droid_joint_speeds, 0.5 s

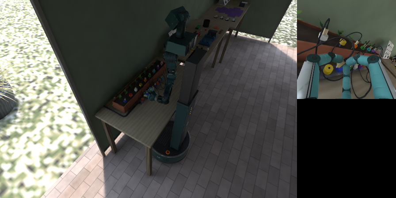R joints -105 -31 106 -80 -94 -160, 285 33 945, 84 -53 -16, -53 -85 4, 8, tips 0 -18 138, 7 4 135, -10 6 135. Torso joints 762. Base. Camera -397 1081 2154, 37 -57 -73, -85 -53 -1

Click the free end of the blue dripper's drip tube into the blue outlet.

[0.56, -0.06, -0.44, -0.30, 0.51, 0.09, 0.97, 0.000, 0.004, -0.007, -0.004, -0.003, -0.007, 0.005, -0.002, -0.007, 0.000, 0.000, 0.000, 0.000]
